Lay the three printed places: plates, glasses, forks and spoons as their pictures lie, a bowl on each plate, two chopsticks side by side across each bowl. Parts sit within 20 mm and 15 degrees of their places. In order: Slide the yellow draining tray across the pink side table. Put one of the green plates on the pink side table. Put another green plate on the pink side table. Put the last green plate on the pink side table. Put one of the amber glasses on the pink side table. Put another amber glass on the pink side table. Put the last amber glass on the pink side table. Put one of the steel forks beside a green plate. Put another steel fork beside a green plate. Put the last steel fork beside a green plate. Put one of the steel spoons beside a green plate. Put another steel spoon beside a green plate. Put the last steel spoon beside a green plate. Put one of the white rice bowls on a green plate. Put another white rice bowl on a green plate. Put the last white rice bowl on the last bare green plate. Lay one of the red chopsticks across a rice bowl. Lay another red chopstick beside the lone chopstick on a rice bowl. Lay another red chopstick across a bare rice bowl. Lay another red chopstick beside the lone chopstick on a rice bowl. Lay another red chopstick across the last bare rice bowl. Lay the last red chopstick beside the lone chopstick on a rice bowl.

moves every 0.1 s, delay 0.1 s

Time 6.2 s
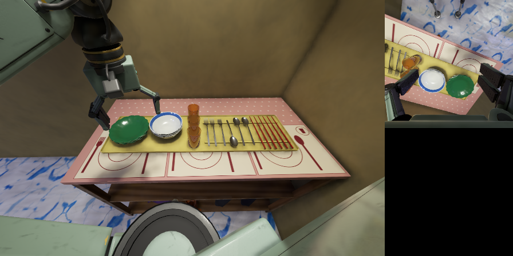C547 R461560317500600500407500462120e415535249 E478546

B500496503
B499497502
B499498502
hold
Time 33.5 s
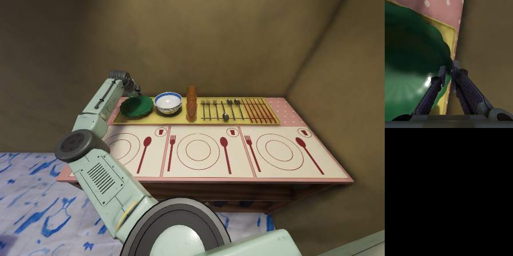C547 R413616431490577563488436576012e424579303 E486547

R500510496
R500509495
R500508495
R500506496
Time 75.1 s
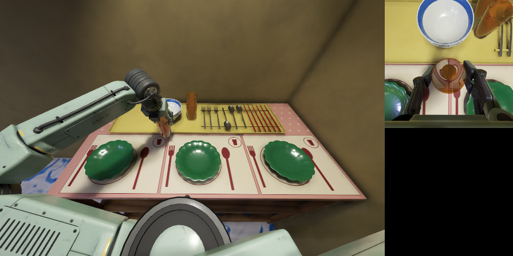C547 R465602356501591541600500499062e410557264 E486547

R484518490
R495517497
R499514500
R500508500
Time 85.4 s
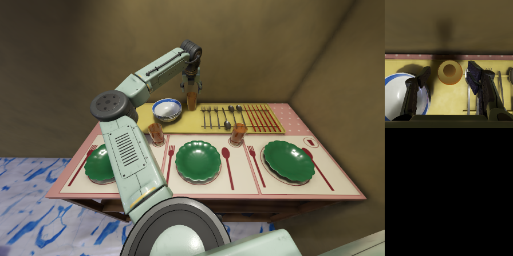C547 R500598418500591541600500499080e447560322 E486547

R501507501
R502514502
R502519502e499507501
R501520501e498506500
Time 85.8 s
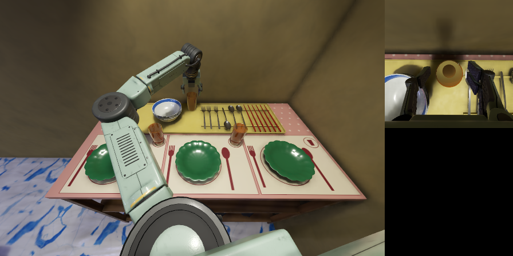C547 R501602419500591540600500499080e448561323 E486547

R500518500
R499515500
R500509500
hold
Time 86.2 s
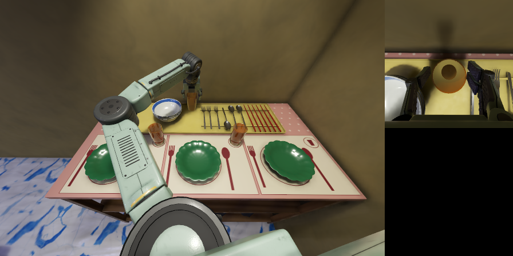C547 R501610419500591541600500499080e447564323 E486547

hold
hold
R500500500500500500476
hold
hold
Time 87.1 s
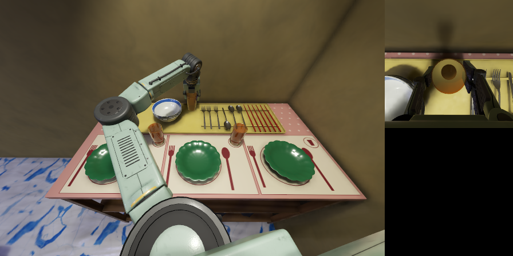C547 R501610419500591541600500499061e447565323 E486547

R500486500500500500493
R503478499500500500504
R508474496500501500500
R521478491500503500500e507488502
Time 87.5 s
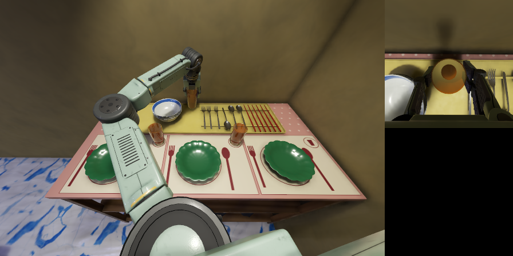C547 R502603419500591541600500499060e447563323 E486547

R538484484500505500500e510488503
R551490477500507500500e514490506
R557494475500507500500e517493508
R557496475500507500500e520494510
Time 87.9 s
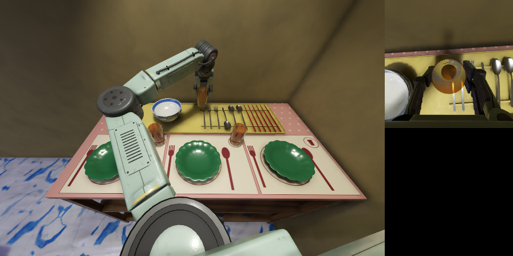C547 R519597411503591541600500491060e452558324 E486547

R558497475500508500500e523495511
R557498475500508500500e525496511
R558499475499508499500e528497511
R559500474499508499500e531497511
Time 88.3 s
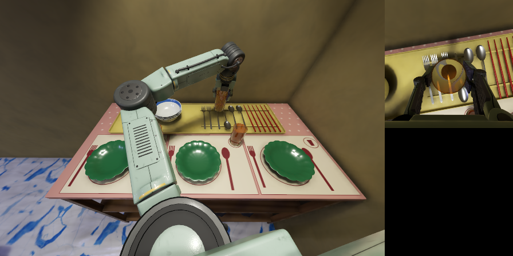C547 R544596400508591540598500480060e461556329 E486547

R557500475500507500500e533497510
R557499474500507500500e536498510
R558499474500508500500e539498509
R557499475500508500500e540498507
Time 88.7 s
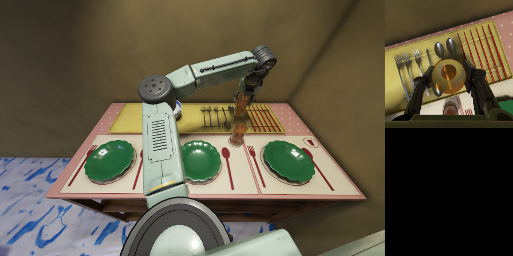C547 R570596388512592538595500469060e476554333 E486547

R557500475500508499500e541499505
R558499475500508499500e543500503
R557499475500507499500e544500501
R557500475501507500500e546500498
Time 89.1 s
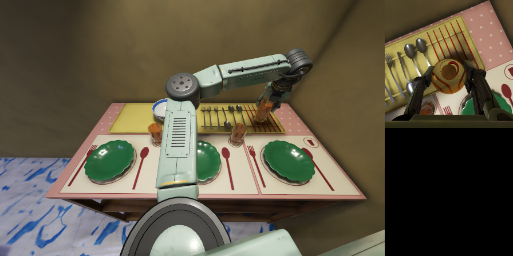C547 R595596377517592536591500458060e495554335 E486547

R558500474501508500500e547501495
R557500475500508499500e547503493
R558501474500508499500e549502489
R557504474500508500500e550504486
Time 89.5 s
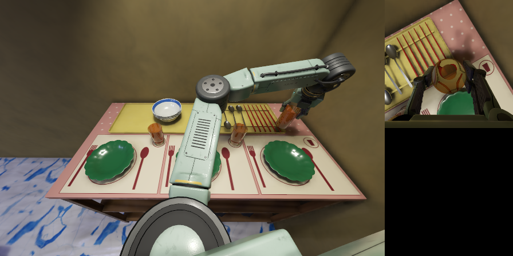C547 R620597366521592534585500448060e516554333 E486547

R557506475501507500500e550505482
R556510476501507499500
R553516477500507499500
R542521481500506499500
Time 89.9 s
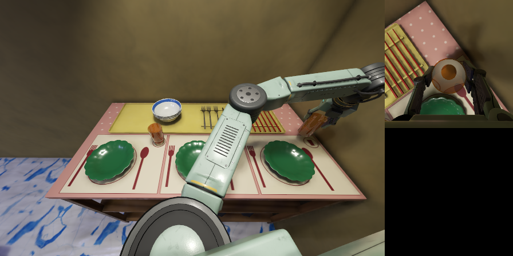C547 R645600355524592532579500439060e539557326 E486547

R524522489
R509519497500502499500
R502515500
R500509500500500500500
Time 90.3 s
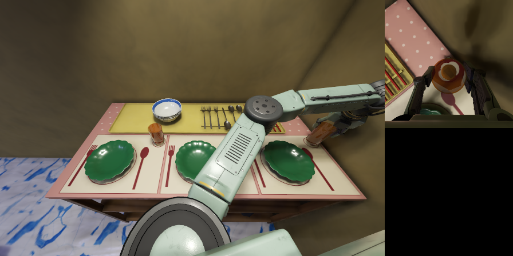C547 R654609351526591531576500435060e549563320 E486547

hold
hold
hold
R500501500500500500519
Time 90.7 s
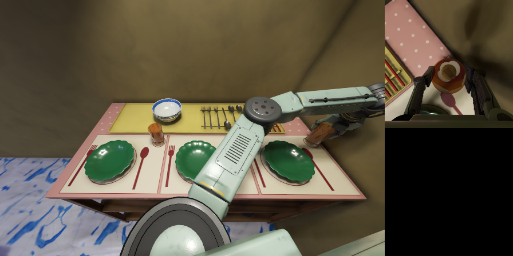C547 R654611351526591531576500435060e549564321 E486547

hold
hold
hold
hold
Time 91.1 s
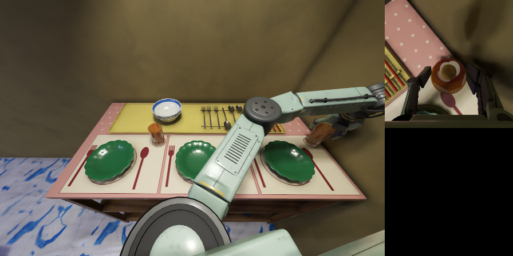C547 R654611351526591531576500435079e549564321 E486547

hold
R500498500
R500487500e499492498
R500476500e501486496
R500471500e502484494
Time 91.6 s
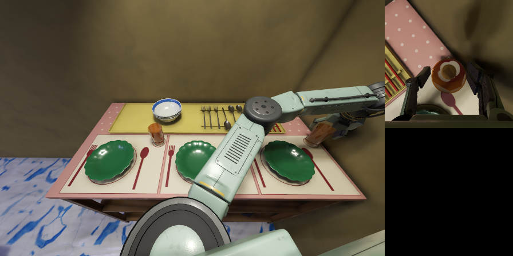C547 R654608351526591531576500435080e549561320 E486547

R500473500
R500484500
hold
hold
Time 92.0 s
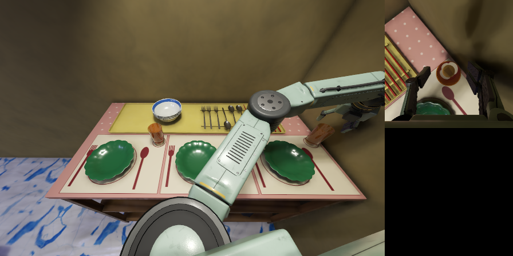C547 R654598351526591531576500435080e550558318 E486547

hold
R499492500500500500460
R496485502500500500460
R483485506499498501460
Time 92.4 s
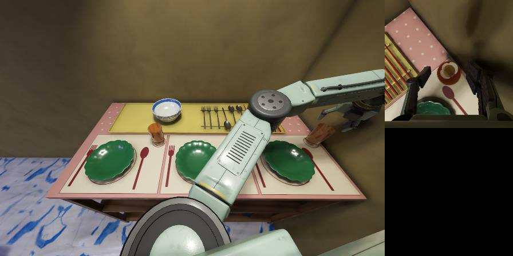C547 R654596351526591531576500435075e550557318 E486547

R467490511498495502460
R452494516496493502460e462492522
R443495520495491503466e455491522
R440496520495491503500e454494520
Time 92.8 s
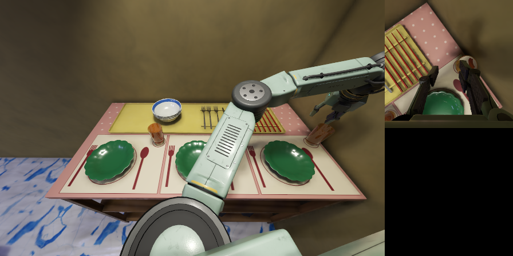C547 R638592356521593530581500442042e540554324 E486547

R438498520495491504500e454497518
R438500520495491503500e454498515
R438500521495491503500e454498512
R438500521494491503500e455500509
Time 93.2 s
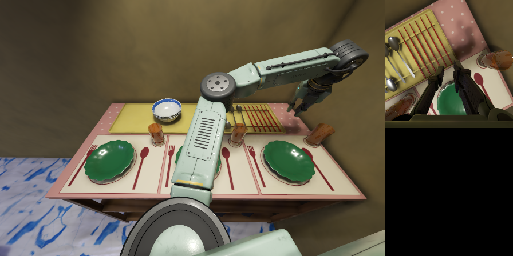C547 R612591365514596526588500453021e519552332 E486547

R440499520494491503500e459500506
R438500521494490503500e457500503
R439501520494490502500e457501501
R439502520494491502500e460502500
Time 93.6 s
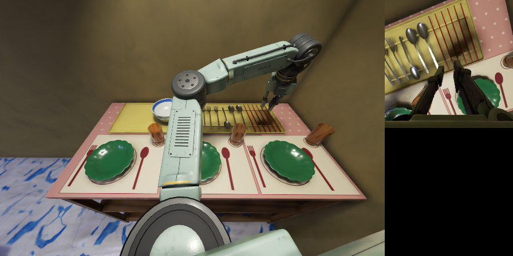C547 R586591374508598520594500466021e500552335 E486547

R439503520495491502500e461503498
R439504520495491502500e462503496
R442506519494491502500e468505496
R441508520494491502500e469507495
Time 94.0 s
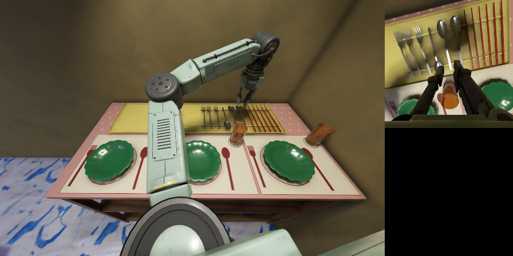C547 R559592383503599513598499479021e482553334 E486547

R441512520495491502500e470507494
R443517520495492501500e472510494
R444522518495492501500e473513494
R450532516496493501500e476518495
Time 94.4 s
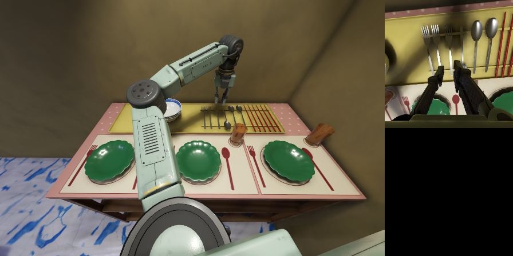C547 R534599392501600504600500492021e468557332 E486547

R460538513497494500500e481520497
R476536508498496500500e487519498
R489528504e494512500
R497515501e498505500
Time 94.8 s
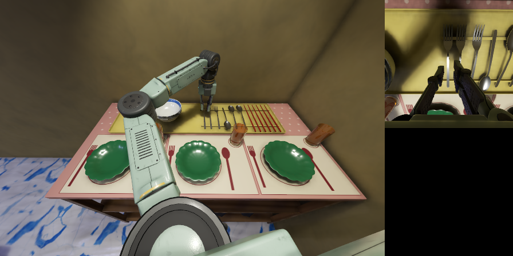C547 R519615396500600500600500499021e459566330 E486547

Re499503500
R500499500500500500500
hold
R501501500
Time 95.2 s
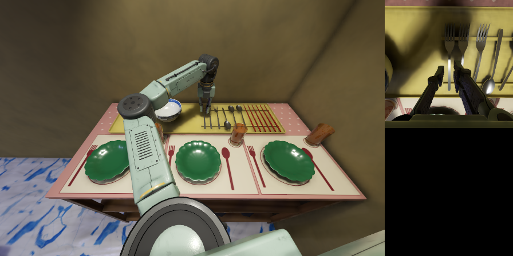C547 R519616396500600500600500499021e459567330 E486547

R501507499
R501513498
R500518499
R500520499
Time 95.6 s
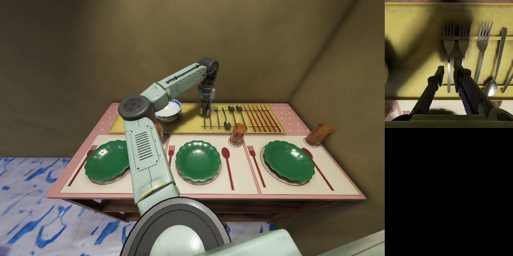C547 R519620396500600500600500499021e458568330 E486547

R500518499
R500512500
R500506500
Re499497499
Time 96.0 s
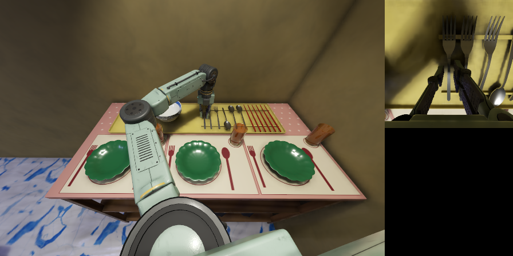C547 R519626396500600500600500499021e458573330 E486547

hold
hold
R500500500500500500479
hold
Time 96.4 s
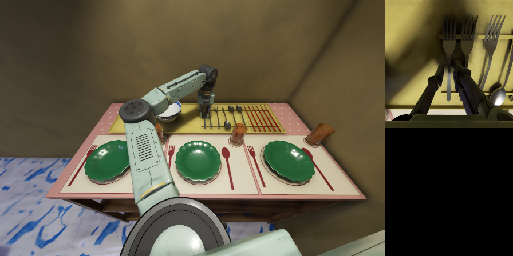C547 R519626396500600500600500499021e458572330 E486547

hold
hold
hold
hold
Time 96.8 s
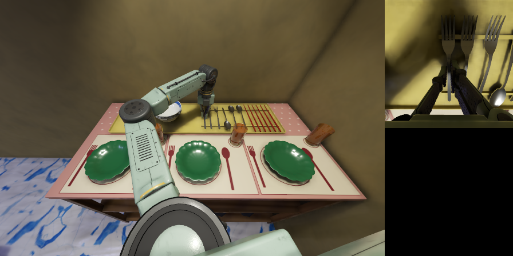C547 R519626396500600500600500499007e458572330 E486547

R500499500
R500491500
R501480499
R503463496
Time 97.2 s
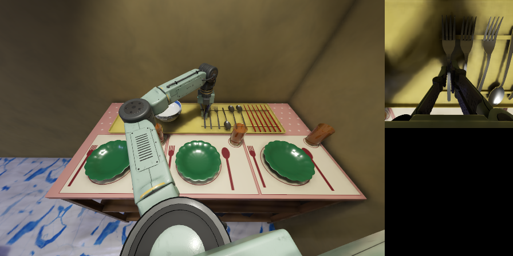C547 R519624396500600500600500499007e458571330 E486547

R506451492e505474499
R513447482e504472497
R520449473e505473497
R527458464e505477497
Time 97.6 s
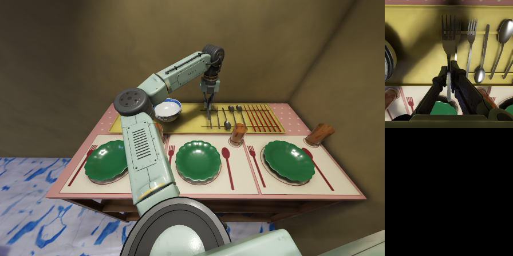C547 R523603390500600501600500499007e459562329 E486547

R531469457e505481497
R535478452e505486498
R537485449e508488500
R538492448e511491502
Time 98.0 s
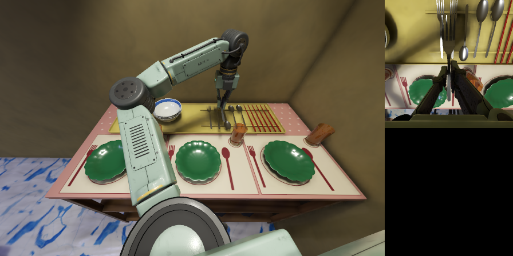C547 R537590371500600501600500499007e461553328 E486547

R537497449e513493503
R538501449e517492504
R539502447e522493506
R538504448499500500500e525493506
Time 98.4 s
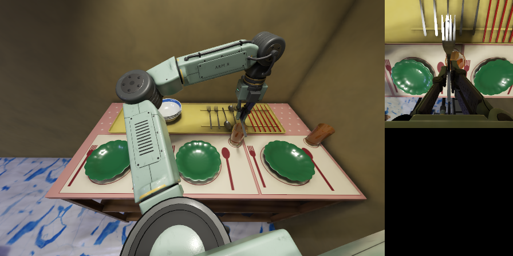C547 R553589348500600501600500499007e466549328 E486547

R538507448e529493506
R536512450e530496506
R534519454e530499506
R523531468e521507507
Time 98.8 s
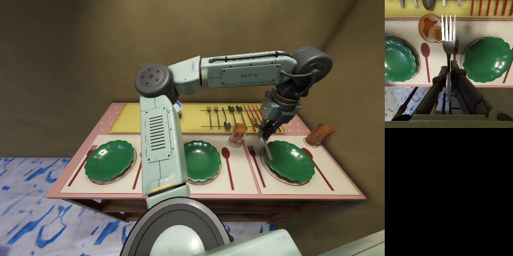C547 R569593326499600501600501499007e478546331 E486547

R510542486e509517508
R504554496e502525509
R501559500e500527508
R500552500e499522506
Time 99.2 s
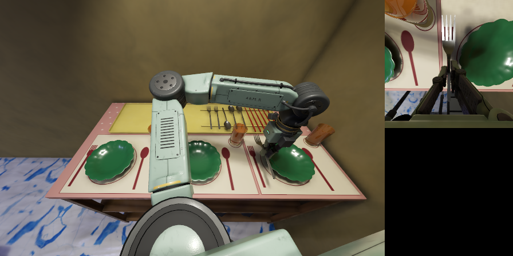C547 R574616320499600500600501499007e485555335 E486547

R499539500
R500525500
R500514500
R500507500
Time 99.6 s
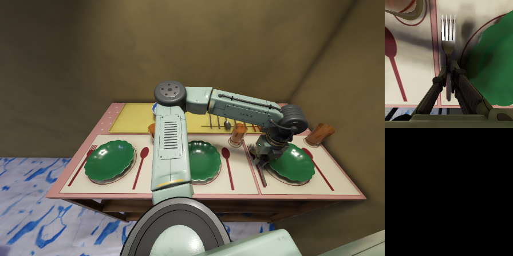C547 R574628320500600500600500499007e485560336 E486547

hold
hold
R500500501500500500513
hold
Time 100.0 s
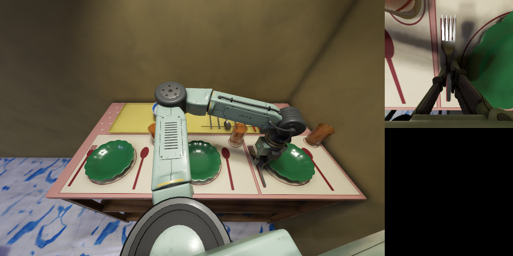C547 R573629320500600500600500499007e485561337 E486547

hold
hold
R500497499
R500487500
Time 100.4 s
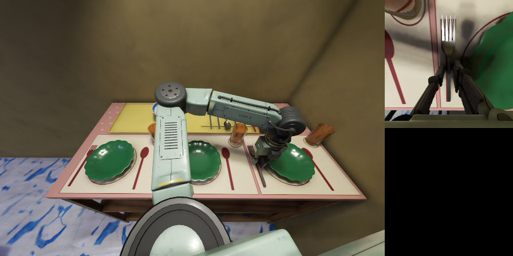C547 R573629320500600500600500499020e485561337 E486547

R499475501
R497458505e495478494
R494446511e491474492
R488445521e486478491
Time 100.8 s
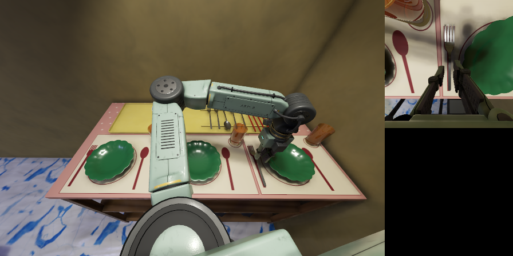C547 R573615322500600500600500499020e484556335 E486547

R481451531e482483491
R475459542e478488491
R472471549e479496493
R469482554e480502495
